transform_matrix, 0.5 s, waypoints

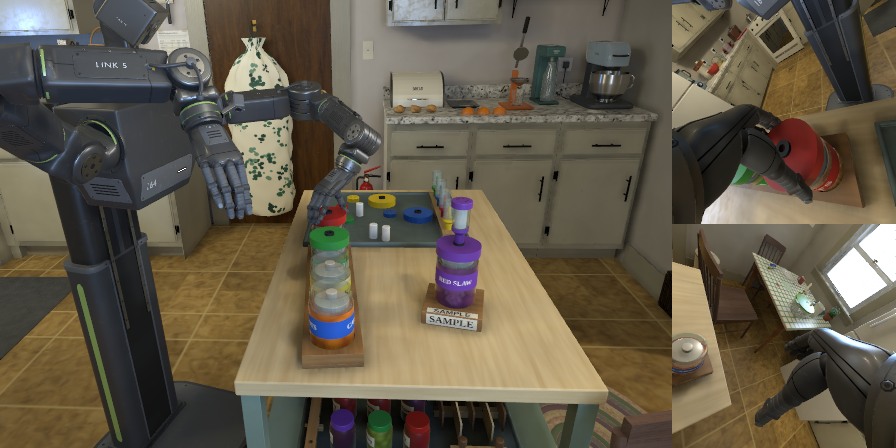R 478 -309 1185, 0 0 -100, 79 -62 0, 81, tips 13 -10 103, 18 89 104, 3 90 105, -11 90 102, -24 88 86. L 481 120 993, 0 1 -100, 64 77 1, 81, tips 12 11 103, 17 -89 104, 3 -87 105, -12 -83 102, -24 -81 89. Base. Camera 860 -936 1447, -30 87 -39, 95 31 -2
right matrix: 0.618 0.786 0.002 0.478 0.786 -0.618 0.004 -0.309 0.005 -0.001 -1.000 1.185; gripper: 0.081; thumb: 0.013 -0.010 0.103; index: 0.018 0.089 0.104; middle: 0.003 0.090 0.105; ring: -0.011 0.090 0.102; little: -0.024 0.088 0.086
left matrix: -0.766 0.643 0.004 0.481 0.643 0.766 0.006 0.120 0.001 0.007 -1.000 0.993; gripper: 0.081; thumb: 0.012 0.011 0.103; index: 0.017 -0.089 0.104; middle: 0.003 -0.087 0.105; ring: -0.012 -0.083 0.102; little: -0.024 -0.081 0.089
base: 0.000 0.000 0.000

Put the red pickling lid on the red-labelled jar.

right matrix: 0.618 0.786 0.002 0.478 0.786 -0.618 0.002 -0.309 0.003 0.000 -1.000 1.185
left matrix: -0.866 0.501 -0.001 0.482 0.501 0.866 0.004 0.120 0.003 0.003 -1.000 0.994; thumb: 0.012 0.019 0.099; index: 0.017 -0.097 0.099; middle: 0.003 -0.096 0.101; ring: -0.012 -0.092 0.102; little: -0.023 -0.086 0.087
